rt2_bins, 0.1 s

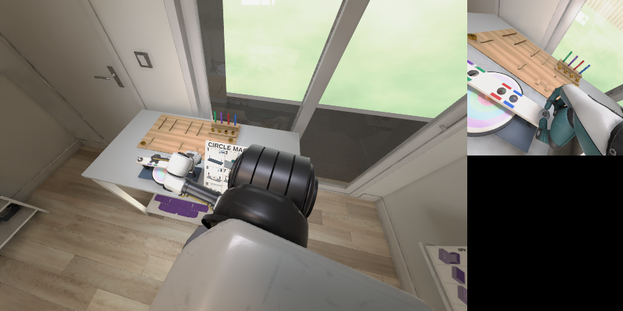R 375 -368 905, 13 4 -99, 26 -97 0, 10, tips 18 29 107, 18 63 108, 6 45 63, -10 43 56, -22 42 51. Base. Head -67 53. Camera 19 -72 1549, 23 -55 -80, -92 -39 0

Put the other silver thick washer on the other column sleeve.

0 128 128 127 128 128 128 255 128 128 128 128 128 128 128 128 128 128 128 128 128 128 128 128 128 128 128 128
